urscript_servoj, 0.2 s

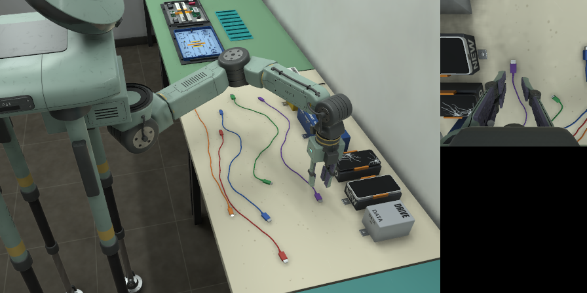R joints -27 101 83 94 -101 -96 21, 719 -194 65, 0 0 -100, -100 0 0, 31. Torso joints 578. Base. Camera 225 -994 972, 18 73 -66, 97 -24 0
servoj([-0.4647, 1.7642, 1.4570, 1.6460, -1.7700, -1.6680, 0.3736])
rq_move(190)
set_torso([0.578])
set_base([0.000, 0.000, 0.0000])

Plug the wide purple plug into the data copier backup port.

servoj([-0.4655, 1.7568, 1.4623, 1.6499, -1.7627, -1.6626, 0.3722])
rq_move(194)
